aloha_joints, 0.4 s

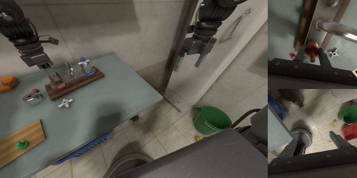R joints -14 141 31 118 -68 46 148, 400 -377 118, 0 0 -100, 0 -100 0, 110. L joints 135 18 -131 84 -71 45 92, 569 231 81, 0 -1 -100, -84 -54 0, 41. Torso joints 465. Base. Head -18 45. Camera 127 -25 343, 67 -22 -71, -31 -95 0
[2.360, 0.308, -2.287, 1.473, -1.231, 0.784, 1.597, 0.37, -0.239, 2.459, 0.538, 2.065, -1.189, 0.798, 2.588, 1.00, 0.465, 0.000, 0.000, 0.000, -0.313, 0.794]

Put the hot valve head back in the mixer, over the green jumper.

[2.384, 0.303, -2.330, 1.498, -1.172, 0.794, 0.724, 0.25, -0.237, 2.459, 0.539, 2.065, -1.190, 0.799, 2.589, 1.00, 0.465, 0.000, 0.000, 0.000, -0.313, 0.794]
